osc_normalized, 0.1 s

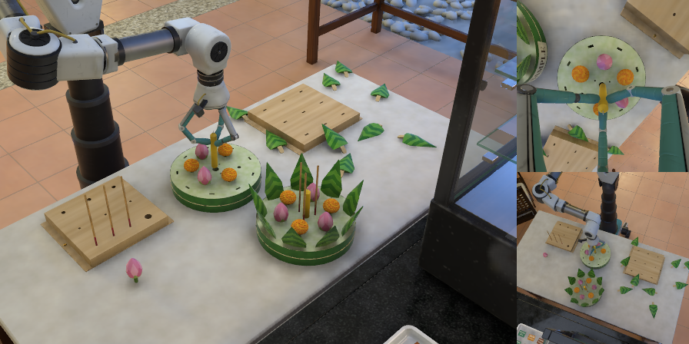R 489 72 106, -3 1 -100, -100 0 3, 11, tips 0 -12 167, 11 7 167, -10 6 167. Base. Camera 1524 -712 1056, -58 52 -62, 67 74 -1

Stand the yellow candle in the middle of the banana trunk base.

[0.000, -0.002, -0.015, 0.000, 0.000, 0.000, 1.00, 0.000, 0.000, 0.000, 0.000, 0.000, 0.000, 0.000, 0.000, 0.000, 0.000, 0.000, 0.000]
